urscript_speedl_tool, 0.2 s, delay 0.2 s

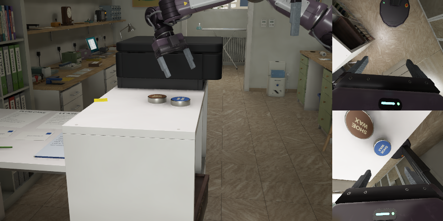R 48 210 1264, 40 87 -29, 82 -20 53, 97. L 332 52 805, 0 100 0, 59 0 -81, 110. Camera 789, 0 27 96, 100 0 0

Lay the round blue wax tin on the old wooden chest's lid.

speedl(in_tool([0.082, -0.006, 0.063, -0.03, -0.23, -0.62]), a=5) # right
rq_move(30) # right
speedl(in_tool([0.000, 0.000, 0.000, 0.00, 0.00, 0.00]), a=5) # left
rq_move(0) # left
